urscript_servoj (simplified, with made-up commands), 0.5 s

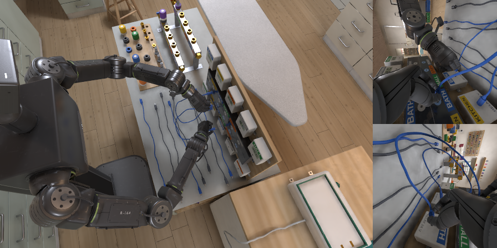R joints 44 21 -63 74 49 -27 -62, 625 -7 68, 73 0 -68, 0 100 0, 2, tips 13 29 104, 14 49 105, 6 38 52, -8 35 47, -18 35 43. L joints 43 29 -48 92 53 -45 -64, 624 67 173, 73 1 -69, -1 100 0, 2, tips 9 -28 104, 13 -47 106, 6 -38 53, -8 -36 47, -18 -36 43. Torso joints 845. Base. Camera 381 -347 1046, 13 38 -92, 95 -31 0
right: servoj([0.7647, 0.3597, -1.1064, 1.2916, 0.8510, -0.4690, -1.0849])
right: rq_move(250)
right: set_thumb([0.013, 0.029, 0.104])
right: set_index([0.014, 0.049, 0.105])
right: set_middle([0.006, 0.038, 0.052])
right: set_ring([-0.008, 0.035, 0.047])
right: set_little([-0.018, 0.035, 0.043])
left: servoj([0.7472, 0.5135, -0.8411, 1.6015, 0.9254, -0.7857, -1.1243])
left: rq_move(250)
left: set_thumb([0.009, -0.028, 0.104])
left: set_index([0.013, -0.047, 0.106])
left: set_middle([0.006, -0.038, 0.053])
left: set_ring([-0.008, -0.036, 0.047])
left: set_little([-0.018, -0.036, 0.043])
set_torso([0.845])
set_base([0.000, 0.000, 0.0000])

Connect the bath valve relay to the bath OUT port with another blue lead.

right: servoj([0.7881, 0.3362, -1.1236, 1.2322, 0.8914, -0.4461, -1.1177])
right: rq_move(255)
right: set_thumb([0.014, 0.038, 0.102])
right: set_index([0.015, 0.040, 0.102])
right: set_middle([0.006, 0.038, 0.053])
right: set_ring([-0.009, 0.036, 0.046])
right: set_little([-0.018, 0.034, 0.044])
left: servoj([0.7620, 0.4963, -0.8471, 1.5555, 0.9388, -0.7702, -1.1493])
left: rq_move(255)
left: set_thumb([0.014, -0.039, 0.101])
left: set_index([0.015, -0.036, 0.102])
left: set_ring([-0.008, -0.035, 0.047])
